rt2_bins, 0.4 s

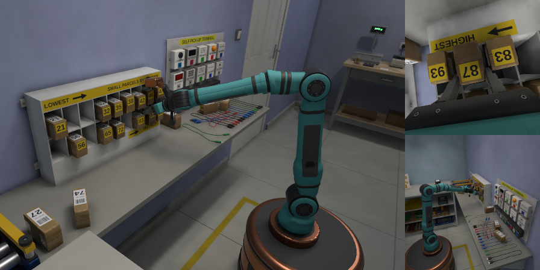R 870 -14 176, 81 -32 -49, 36 93 0, 56. Base. Camera 386 1201 728, 15 -88 -46, -97 -21 9

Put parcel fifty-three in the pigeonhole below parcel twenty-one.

0 89 139 128 128 130 126 125 128 128 128
